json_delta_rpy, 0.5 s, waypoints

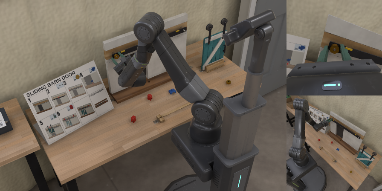R 634 198 299, 100 7 0, 7 -91 41, 36. Base. Camera -846 714 1430, 68 -30 -67, -44 -90 -4

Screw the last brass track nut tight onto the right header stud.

{"arm": {"position": {"x": -25.9, "y": -17.4, "z": -6.8}, "rotation": {"roll": -4.2, "pitch": 2.8, "yaw": -0.1}, "grip": 0.40}, "base": {"forward": 0.1, "left": -0.1, "turn_left": 0.0}}
